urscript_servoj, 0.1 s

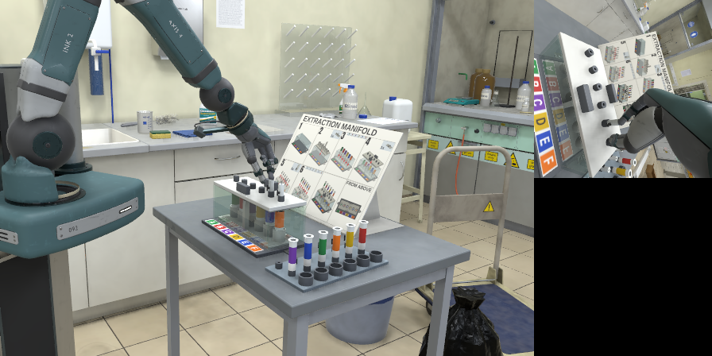R joints -60 12 129 -3 -34, 312 419 170, 38 -2 -93, 7 100 0, 11, tips 15 28 124, 15 65 125, 6 44 74. Torso joints 670. Base. Camera 827 -632 464, -43 87 -25, 89 45 3
servoj([-1.0418, 0.2009, 2.2522, -0.0528, -0.5908])
rq_move(225)
set_thumb([0.015, 0.028, 0.124])
set_index([0.015, 0.065, 0.125])
set_middle([0.006, 0.044, 0.074])
set_torso([0.670])
set_base([0.000, 0.000, 0.0000])

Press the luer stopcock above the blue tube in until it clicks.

servoj([-1.0423, 0.2131, 2.2524, -0.0615, -0.5910])
rq_move(224)
set_index([0.015, 0.066, 0.126])
set_base([0.000, 0.000, 0.0003])
